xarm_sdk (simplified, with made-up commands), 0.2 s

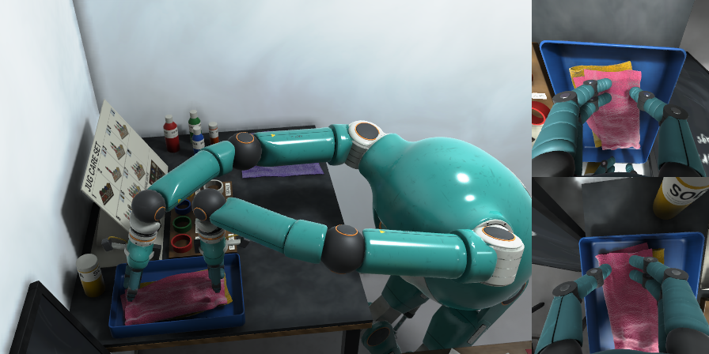R 769 -183 80, 33 1 -95, -34 -93 -13, 24, tips 0 -21 145, 12 20 146, -12 20 146. L 581 -120 72, 1 -1 -100, 37 93 0, 24, tips 0 22 145, 12 -20 146, -12 -20 146. Base. Camera 887 780 1110, -35 -71 -61, -89 46 -3
right.set_servo_cartesian([769.1, -183.1, 79.7, -172.5, -17.6, -22.4])
right.set_gripper_position(164)
right.move_thumb(0.0, -21.2, 145.3)
right.move_index(11.5, 20.1, 146.2)
right.move_middle(-11.5, 20.3, 146.4)
left.set_servo_cartesian([581.4, -119.6, 71.8, -179.8, 0.4, 158.5])
left.set_gripper_position(165)
left.move_thumb(0.0, 21.6, 145.4)
left.move_index(11.5, -19.9, 146.4)
left.move_middle(-11.5, -20.1, 146.3)
base.move(0.0, 0.0, 0.0)

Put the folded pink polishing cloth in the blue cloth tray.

right.set_servo_cartesian([769.1, -183.3, 79.6, -172.4, -17.5, -22.5])
right.set_gripper_position(166)
right.move_thumb(0.0, -21.9, 145.0)
right.move_index(11.5, 20.0, 146.2)
right.move_middle(-11.5, 20.1, 146.7)
left.set_servo_cartesian([575.9, -122.4, 69.8, -179.6, -0.6, 159.0])
left.set_gripper_position(287)
left.move_thumb(0.0, 30.6, 145.4)
left.move_index(11.5, -29.9, 146.4)
left.move_middle(-11.5, -30.1, 146.3)
